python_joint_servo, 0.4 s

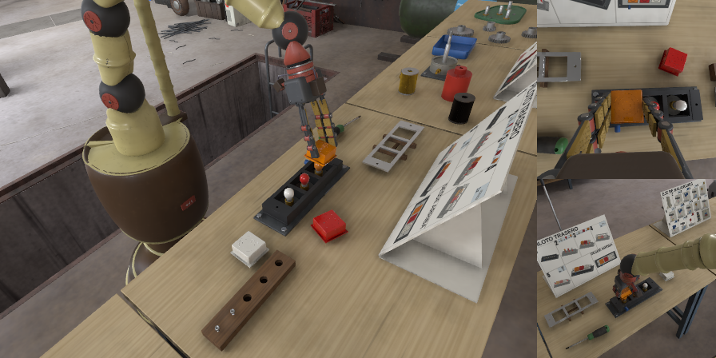R joints -21 11 14 102 -23 36 38, 628 163 112, 37 -11 -92, -2 -99 11, 52. Torso joints 73. Base. Camera 1005 -461 628, -51 56 -65, 78 62 -8
arm.servo_j([-0.368, 0.189, 0.247, 1.788, -0.402, 0.632, 0.662])
arm.gripper.move(0.052)
torso.move(0.073)
base.move(0.000, 0.000, 0.000)

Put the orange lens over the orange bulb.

arm.servo_j([-0.375, 0.198, 0.267, 1.799, -0.425, 0.615, 0.687])
arm.gripper.move(0.042)
